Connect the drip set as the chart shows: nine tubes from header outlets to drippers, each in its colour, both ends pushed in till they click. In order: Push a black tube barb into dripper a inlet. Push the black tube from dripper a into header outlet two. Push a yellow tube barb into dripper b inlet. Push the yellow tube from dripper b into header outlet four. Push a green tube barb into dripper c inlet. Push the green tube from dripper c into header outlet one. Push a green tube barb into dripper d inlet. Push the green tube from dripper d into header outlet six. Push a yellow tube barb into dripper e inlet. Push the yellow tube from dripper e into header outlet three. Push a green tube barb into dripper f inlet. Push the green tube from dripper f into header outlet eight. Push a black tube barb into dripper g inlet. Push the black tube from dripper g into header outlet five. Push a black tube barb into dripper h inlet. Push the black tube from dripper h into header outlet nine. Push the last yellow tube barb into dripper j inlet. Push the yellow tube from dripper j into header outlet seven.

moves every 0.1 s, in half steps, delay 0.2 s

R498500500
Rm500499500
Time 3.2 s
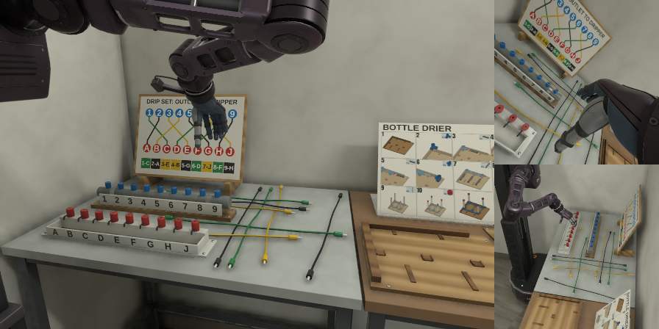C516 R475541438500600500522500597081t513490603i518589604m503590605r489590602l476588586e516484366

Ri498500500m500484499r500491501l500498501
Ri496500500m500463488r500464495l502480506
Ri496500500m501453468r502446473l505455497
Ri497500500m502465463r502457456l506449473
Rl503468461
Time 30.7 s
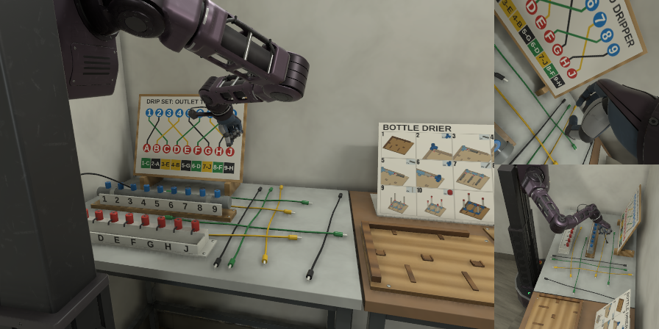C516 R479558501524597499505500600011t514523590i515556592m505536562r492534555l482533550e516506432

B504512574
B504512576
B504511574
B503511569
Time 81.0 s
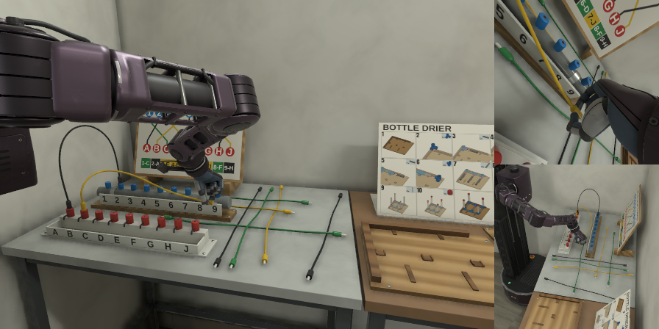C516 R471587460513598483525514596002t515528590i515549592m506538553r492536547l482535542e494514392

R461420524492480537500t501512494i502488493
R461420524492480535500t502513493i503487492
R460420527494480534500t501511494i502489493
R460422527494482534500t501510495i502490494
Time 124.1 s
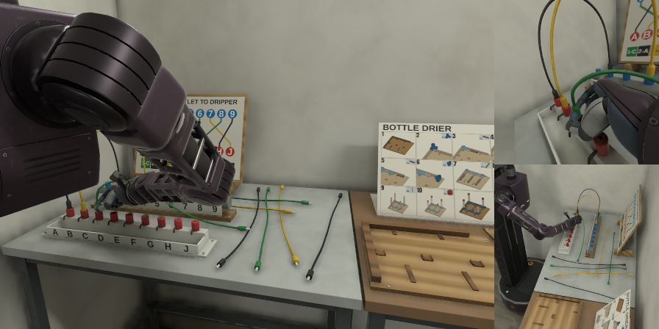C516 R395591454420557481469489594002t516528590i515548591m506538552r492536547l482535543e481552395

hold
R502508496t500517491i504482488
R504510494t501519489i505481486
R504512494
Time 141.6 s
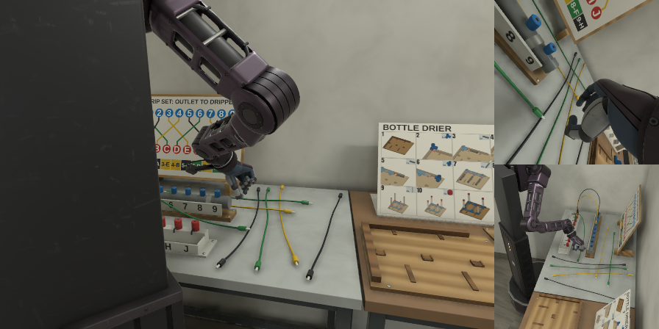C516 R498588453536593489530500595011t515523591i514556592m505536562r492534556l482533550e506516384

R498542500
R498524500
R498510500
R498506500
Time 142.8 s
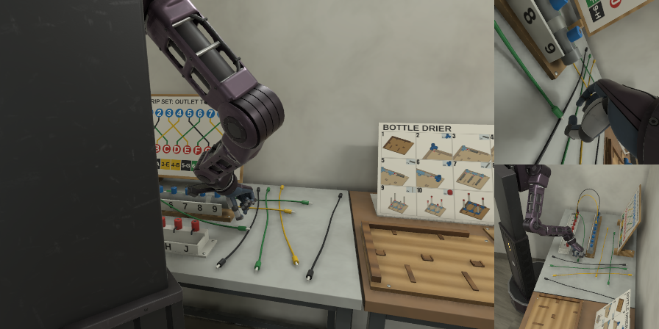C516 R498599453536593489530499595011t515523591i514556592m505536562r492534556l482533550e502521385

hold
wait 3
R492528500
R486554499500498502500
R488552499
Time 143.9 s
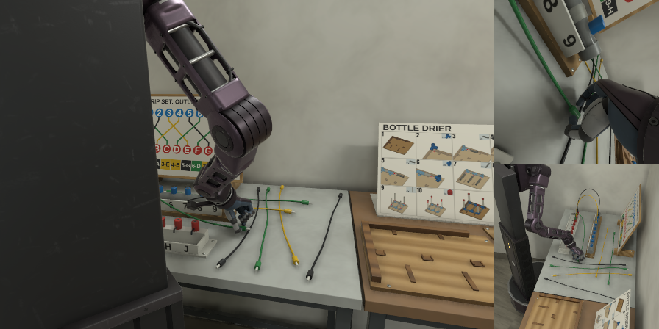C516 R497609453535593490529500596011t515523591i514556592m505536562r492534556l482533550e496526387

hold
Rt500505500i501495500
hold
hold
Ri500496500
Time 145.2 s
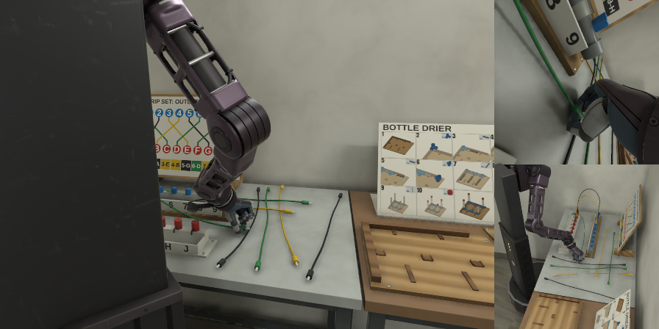C516 R497610453535593490529500596002t515528589i516549590m506536559r492533553l483533548e496526387

R498500500r500500498l500500498
Rt500505498m500500497r500500498
R494488502498500500500r500500498l500500498
R490468507496498502500t501507497i501494497m500500498r500500498l500501498
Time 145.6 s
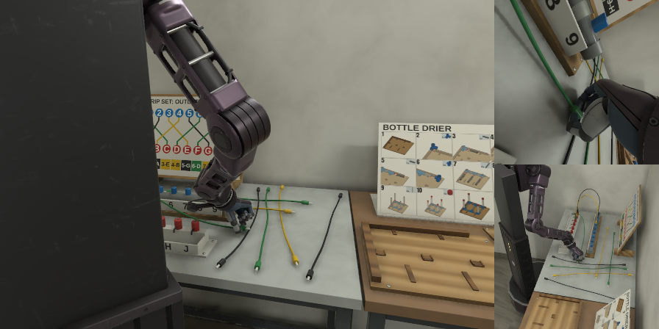C516 R497609453535593490529500596002t515528590i516549591m506536556r492533551l482533546e496526387

R481446515496494508500t501505498i500495498m500501498r500501498e539472510
R469432524495490514500i500495497
R460422533491486519500t501506498i501494497l500501499
R452414539487484523500t501507497i502493496r500501499
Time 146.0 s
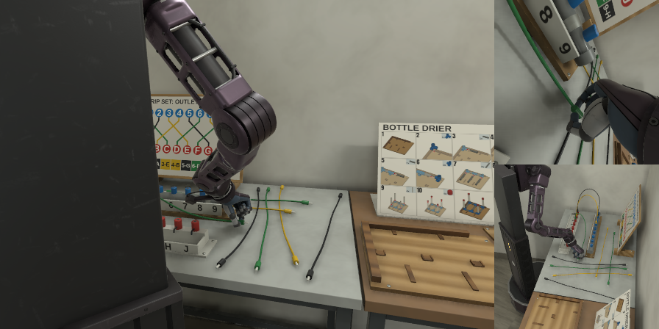C516 R494602455532594489526503596003t515528590i515549592m506537553r492534549l482534544e503521389

R448408541487482525500t501509496i502492495
R446408541487482525500t501510495i501490494l500501500e548446561
R447408543488482527500t501511495i501489494r499501499e542446568
R447410543488484527500i502489493e534448568
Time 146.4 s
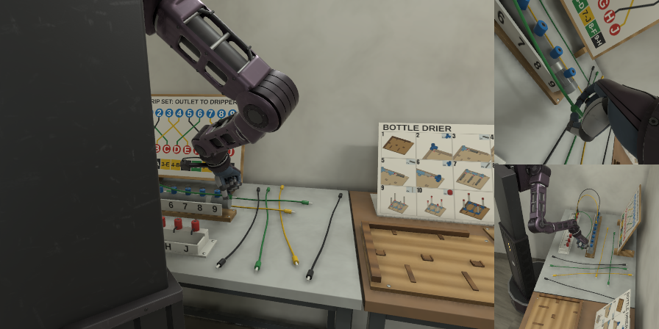C516 R484584463518597484514513598002t515528590i516549591m506537553r492535548l482534543e513511398

R447410543488484527500
R445412545487482525500t502512494i502487492r500501500
R441416548488482527500
R437422552488482527500
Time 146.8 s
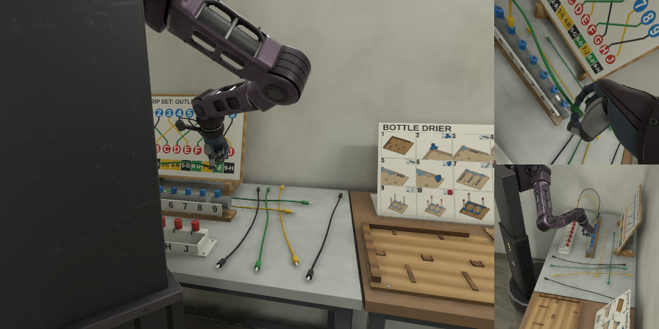C516 R472563473501597476496524597001t514529589i518548591m506537553r491536547l482535543e518501412

R435430558488480529500
R430436560488480531500
R428440561486480531500
R428442563486480529500
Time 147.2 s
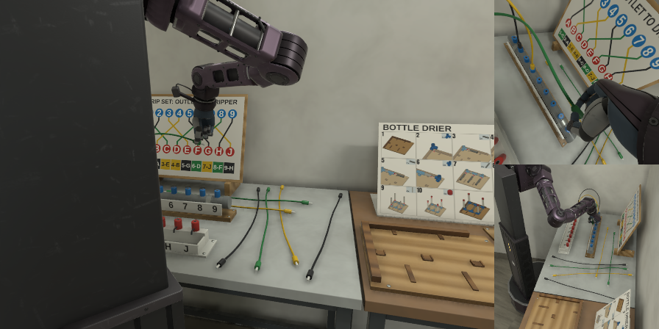C516 R460550482488594468479529593002t515529589i515548591m506537553r492536547l482535543e517494429

R428442565488482529500
R430442564488482531500
R428442563488482531500e434530564
R426442561488480531500e424526567
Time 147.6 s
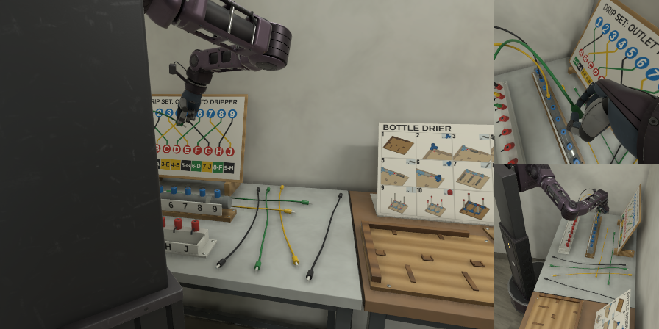C516 R443536496473585454458532585002t515529589i515548591m506537553r492536547l482535543e509490445

R424442563488480531500t502511496i503489494e416510571
R424442563488482531500r500500499e412496571
R445456543493488520500e437490550
R473478518498494508500t502512494i503487492e471492522
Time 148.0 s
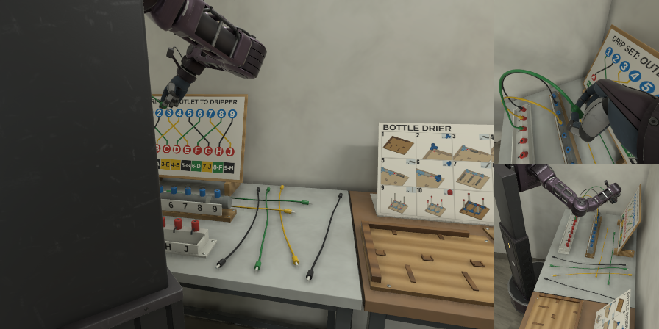C516 R428524509463572442440529574002t515529590i515548591m506537553r492536547l482535543e492493460

Ri503488492
Rt501508497i502491495
Rt501505499i501494497
hold
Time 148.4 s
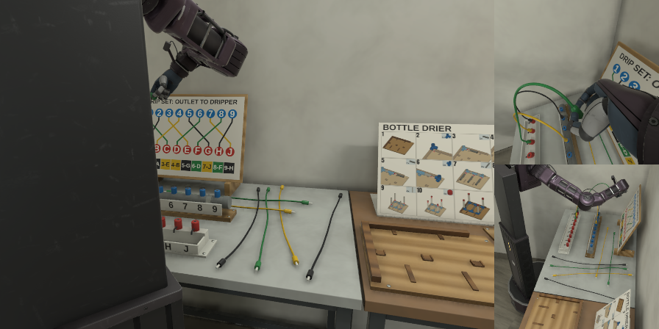C516 R424521511462570440436527572002t515529590i515548591m506537553r492536547l482535543e488492463

R498498498t501505498
Rt501506497
R500498496
hold
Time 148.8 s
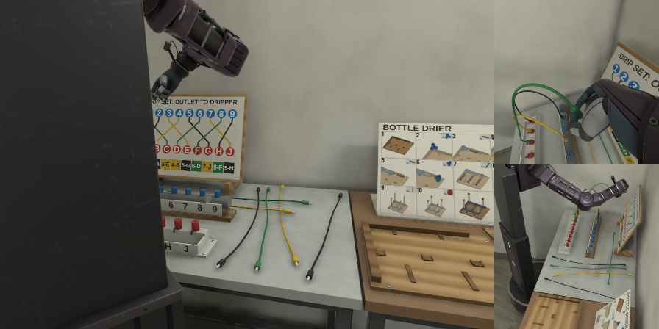C516 R424521511462571440437527572003t515528591i515548591m506537553r492536547l482535543e488492463

hold
hold
B500499501
R500498496500502500500 B499498503
R502500496 B498496505
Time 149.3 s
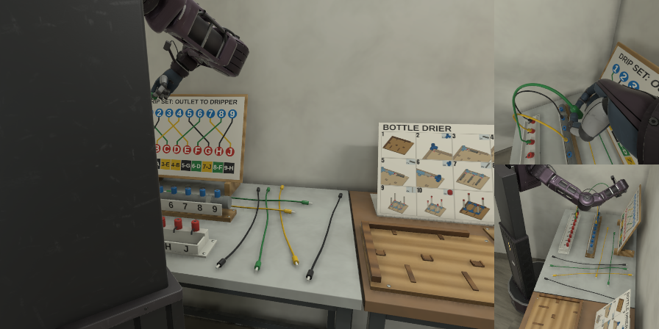C516 R424521511462571440437527572003t515528591i515548591m506537553r492536547l482535543e488492463

R504500496500504500500 B497494508
R506498496500504500500 B496493511
R506498498500506500500 B495491513
R506498496500506500500 B494489515
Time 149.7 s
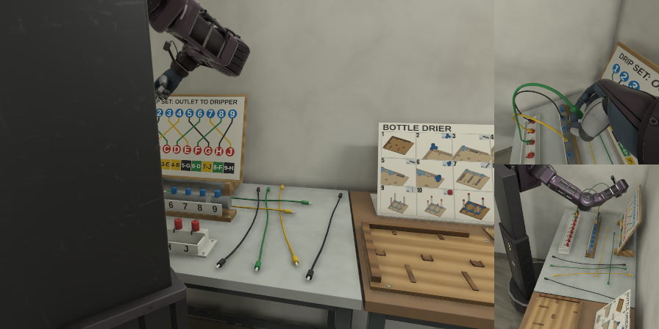C516 R424521511462570440437527572003t515528591i515548591m506537553r492536547l482535543e490492463

R506498496500506500500 B493488516
R508500496500506502500 B493487518
R508498496500508502500 B493486519
R508498496500508500500 B492486520
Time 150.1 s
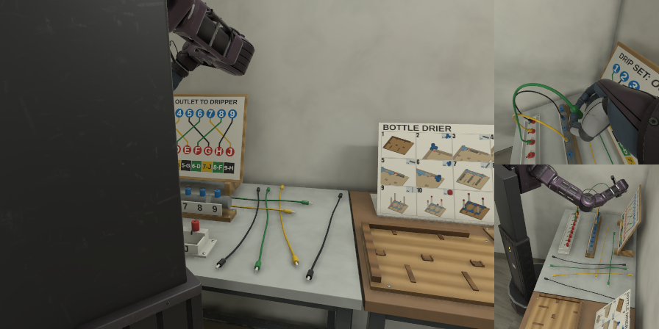C516 R424521511462570440436527572003t515528591i515548591m506537553r492536547l482535543e493492465

R508500496500508500500 B492486520
R508500494500508500500 B492485520
R508498496500508500500 B492485520
R508498498500508500500 B492486520
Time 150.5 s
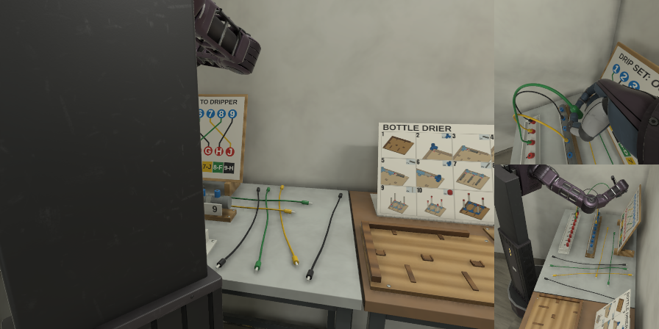C516 R424521511461570440436527572003t515528591i515548591m506537553r492536547l482535543e498491468

R508498496500508500500 B493487519
R506500494500508500500 B494488517
R504500496500506500500 B494489515
R504498496500504500500 B494490514
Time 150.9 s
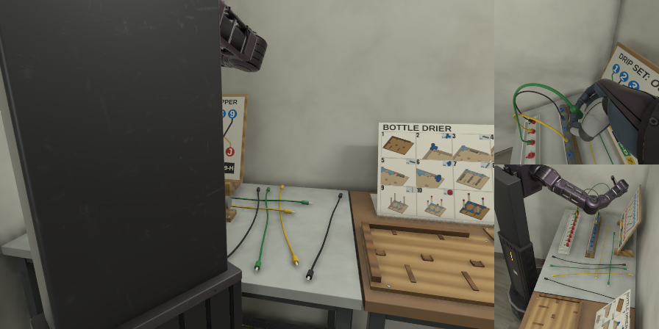C516 R424521511461570440437527573003t515528591i515548591m506537553r492536547l482535543e502489471

R504498498500504500500 B495491512
R504498498500504500500 B497493509
R502500498 B498495507
B498497504
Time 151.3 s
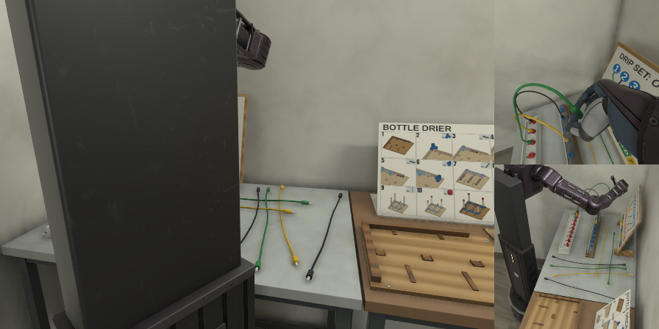C516 R425521511461570440436527572003t515528591i515548591m506537553r492536547l482535543e504488473

hold
hold
R500498496
hold
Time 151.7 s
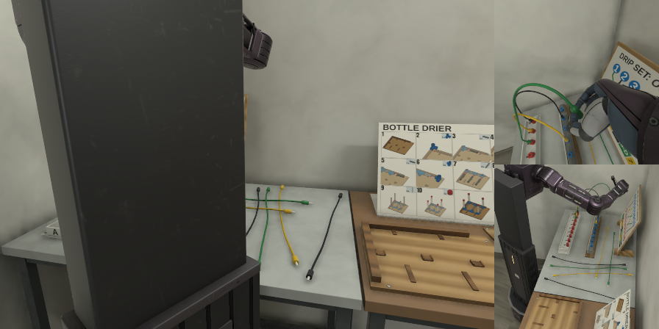C516 R425521511462570440436527572003t515528591i515548591m506537553r492536547l482535543e505488474

hold
hold
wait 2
Re500506502
R498498498e502510502
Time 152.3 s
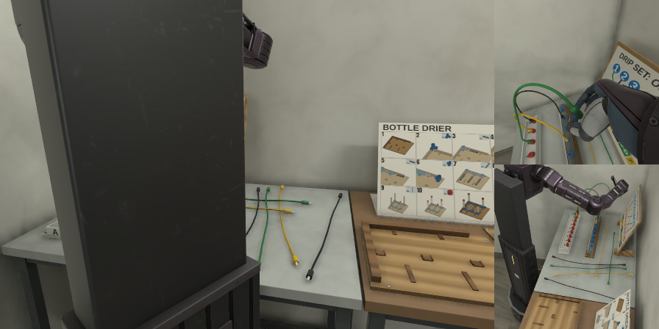C516 R425521511462570440436527572003t515528591i515548591m506537553r492536547l482535543e505488474

Re502514502
R500496498e500514502
Re500516502
Re500518502
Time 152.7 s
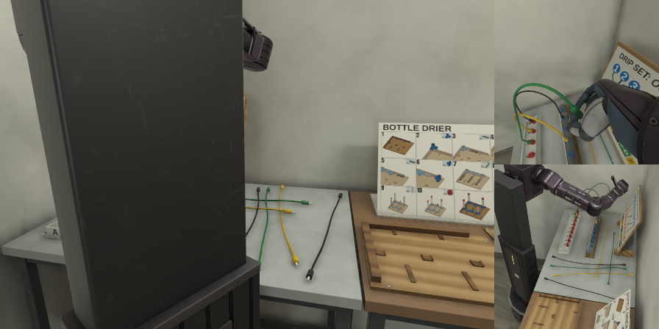C516 R425521511462570440436527572003t515528591i515548591m506537553r492536547l482535543e505490474

Re500520504
Re500522504
Rt499506497e498526504
Re498526504
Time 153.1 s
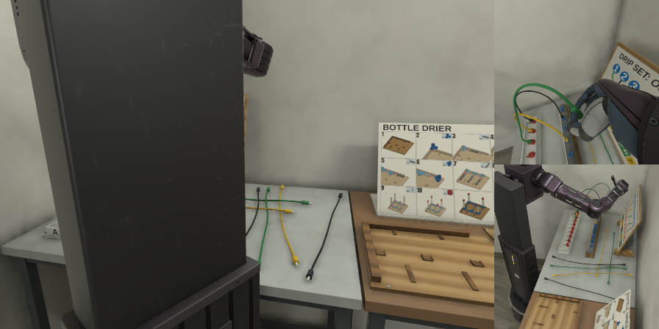C516 R425521511462570440436527572003t515528591i515548591m506537553r492536547l482535543e505494475

Re496528506
Re496530506
Re494534506
Re492534506
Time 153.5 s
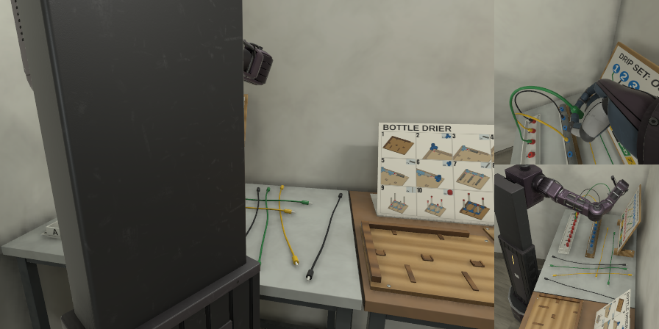C516 R425521511462570440436527572003t513528590i515548591m506537553r492536547l482535543e504500476

Re492534506
Re490534507
Rt502506498e490532507
Re494522506
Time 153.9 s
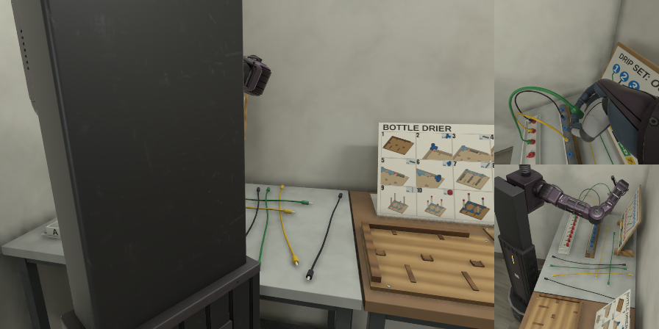C516 R425521511462570440436527572003t513528590i515548591m506537553r492536547l482535543e503507477

Re498512506
Re500508506
Re502506504
Re502504504
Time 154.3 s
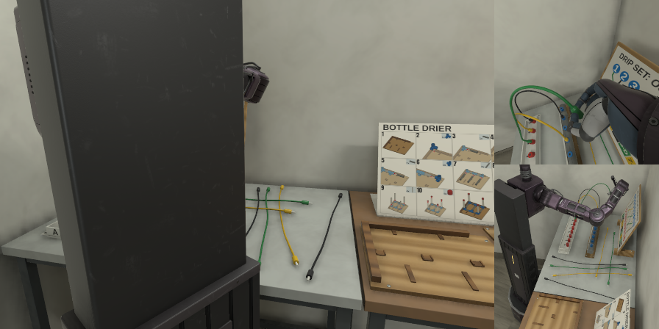C516 R425521511462570440436527572003t514528591i515548591m506537553r492536547l482535543e502511478

Re500506504
Re500508504
Re500508502
Re502502502
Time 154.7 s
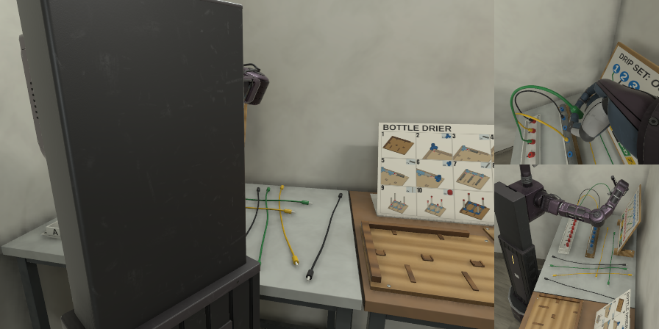C516 R425521511462570440436527572003t514528591i515548591m506537553r492536547l482535543e502512479

R498500496e502500500
Re498508500
hold
hold
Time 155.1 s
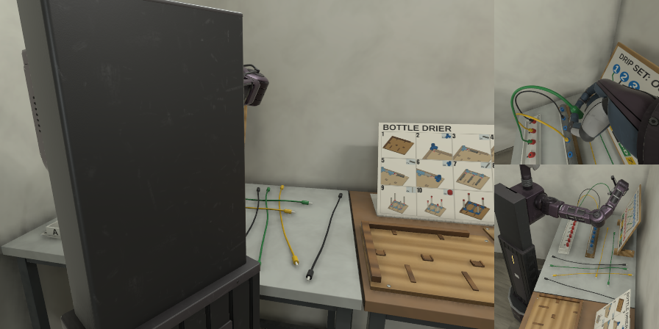C516 R424521511462570440436527572003t514528591i515548591m506537553r492536547l482535543e502513479

hold
hold
hold
hold
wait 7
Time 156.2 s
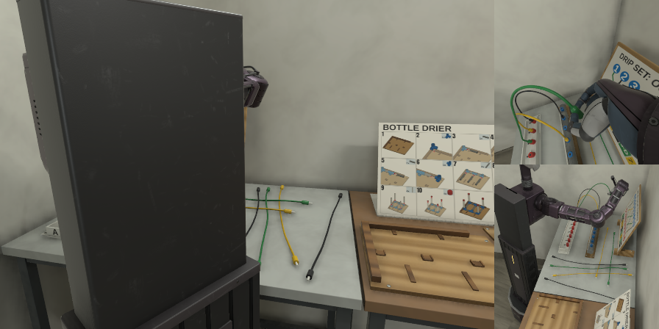C516 R424521511462570440436527572003t514528591i515548591m506537553r492536547l482535543e502513479

hold
R470504500495492512500
R440506502489484523500e463506518
R424510503488482527500
R422510503488482529500
R424512503488482529500t502508497i502492496
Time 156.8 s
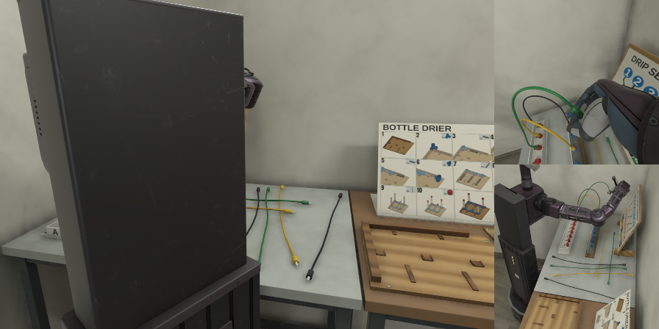C516 R413522511459559431425521563003t514528591i515548591m506537553r492536547l482535543e495515482

R426510503488482529500t502506498i501494497
R430516500488482527500i501494496
R434526496489484525500
R443546491491488519500
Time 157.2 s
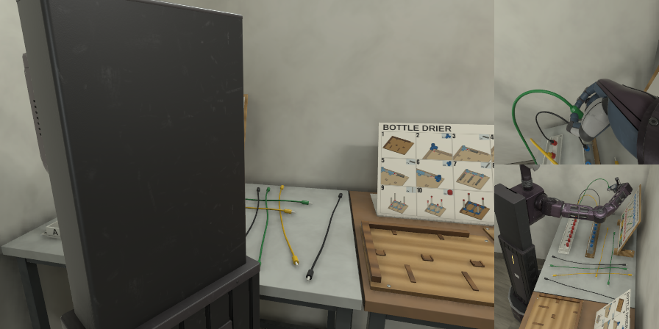C516 R398525512459544420414510550003t515527591i515548591m506537553r492536547l482535543e480520486

R457564487495490514500i501494497
R469582484497494510500
R475594482496496508500
R479600477496496506500t501508497i501493496
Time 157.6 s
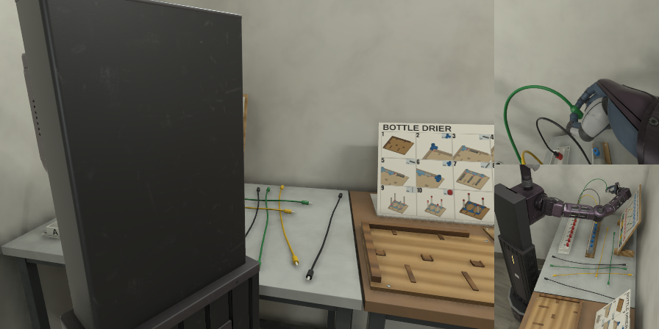C516 R389539510460537416410504544003t515527591i515548591m506537553r492536547l482535543e470529485

R479600477498496506500t501509496i502492495
R481598477498498504500t501511495i502490494e475542487
R483594477498498504500t501512494i502489493
R489586479t502513494i502488493
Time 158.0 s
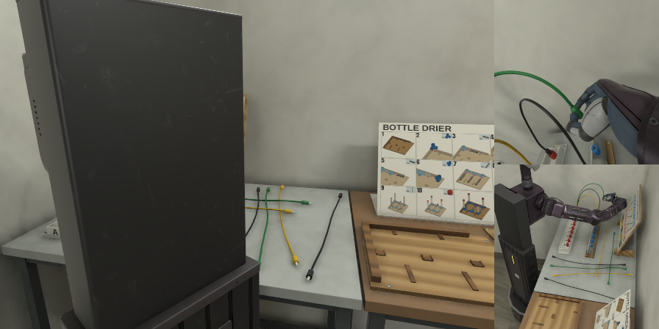C516 R385560505461533414409501542002t515528590i516548591m506537553r492536547l482535543e465540482

R491576479i502487492
R493564476
R495550478
R497534486t502511495i502489493
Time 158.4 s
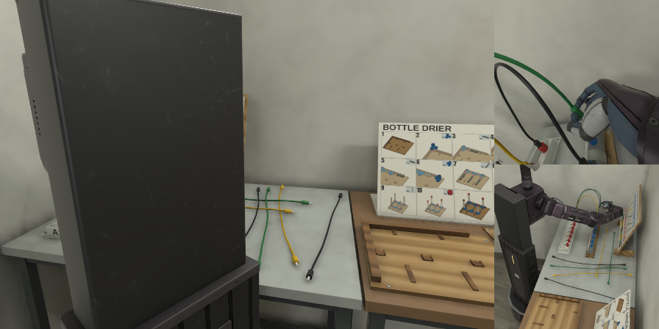C516 R383574502461532414409500542002t515528590i516548591m506537553r492536547l482535543e461547479

R500520494t501507497i501493496
R500510496t501505498i500494497
R500506498i500494497
hold
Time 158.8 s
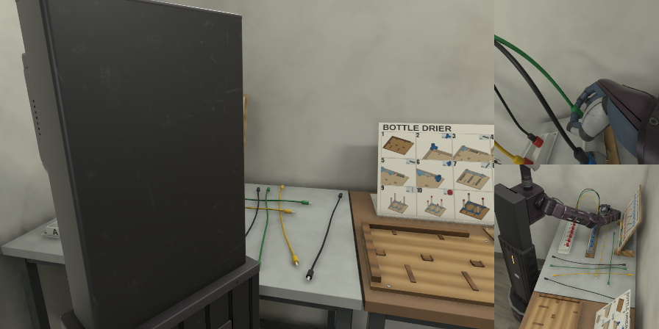C516 R383580500461533414409500542003t515528590i515548591m506537553r492536547l482535543e459549477

R500500498
R502500496500498500500
hold
hold
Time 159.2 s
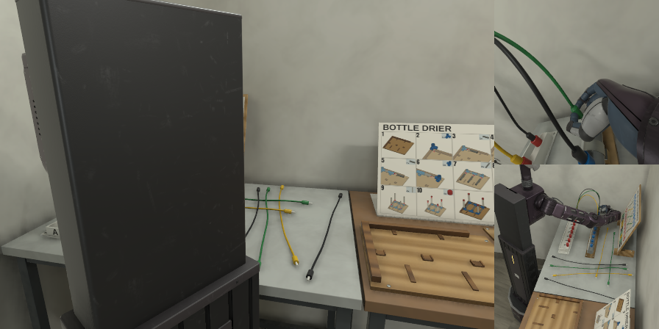C516 R383580500461532414409500541003t515528590i515548591m506537553r492536547l482535543e458549477

hold
hold
hold
R502496496
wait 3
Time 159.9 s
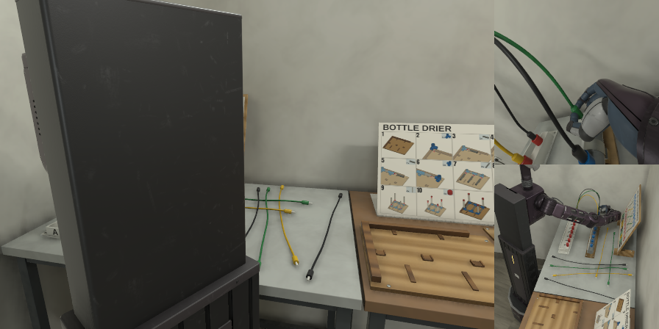C516 R383580500461532414409500541003t515528590i515548591m506537553r492536547l482535543e459550477

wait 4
R504498496 B501501500
R506498496 B503502500
R510500495 B505502500
R512500493 B506503500
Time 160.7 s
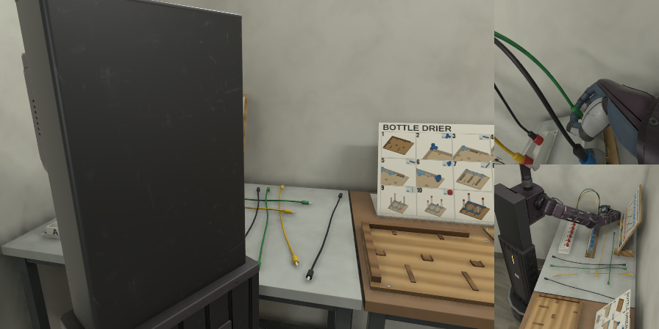C516 R383580500461532414409500541003t515528590i515548591m506537553r492536547l482535543e459550477

R516500493 B507504500
R519498491 B508505500
R519498491 B510505500
R523500491 B511505500
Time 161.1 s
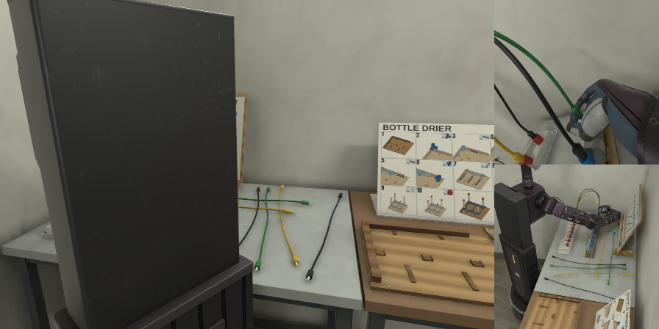C516 R383580500461533414409500541003t515528590i515548591m506537553r492536547l482535543e461551478

R525498490 B512506500
R527500488 B513507500
R529498486 B514508500
R529498488 B514508500
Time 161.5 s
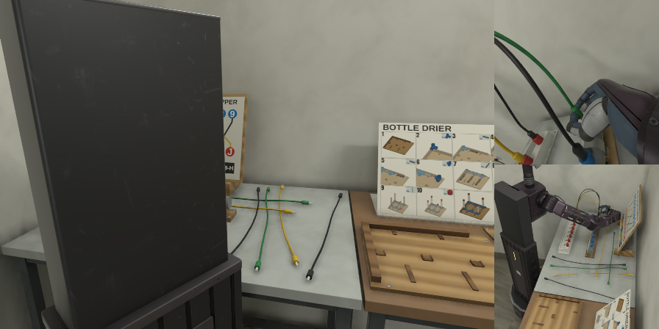C516 R383580500461533414409500541003t515528590i515548591m506537553r492536547l482535543e463551479

R531498488 B515508500
R531498488 B515507500
R533500488 B515508500
R533500488 B515508500
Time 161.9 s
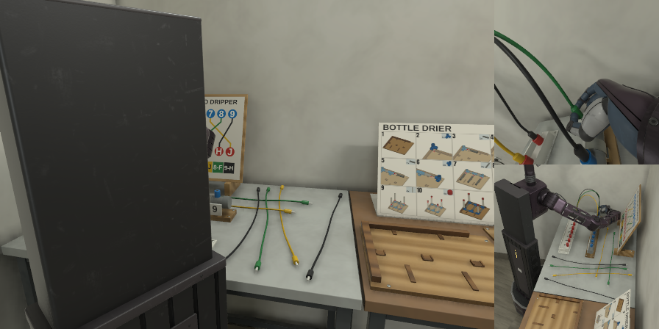C516 R383580500461533414409500541003t515528590i515548591m506537553r492536547l482535543e464551480

R531498486 B515508500
R531498486 B515508500
R531500488 B515508500
R529500488 B514507500
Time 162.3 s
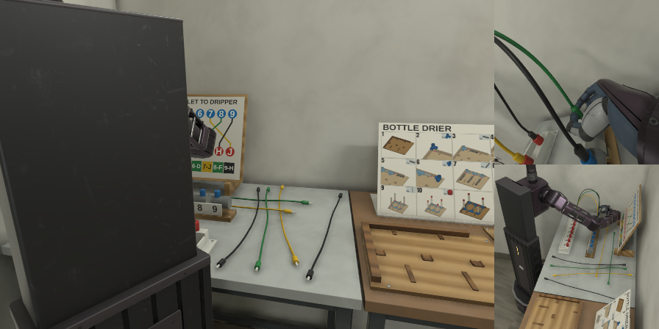C516 R383580500461533414409500541003t515528590i515548591m506537553r492536547l482535543e465551481

R527498490 B513506500
R525498490 B512506500
R523498491 B511506500
R519498491 B510506500
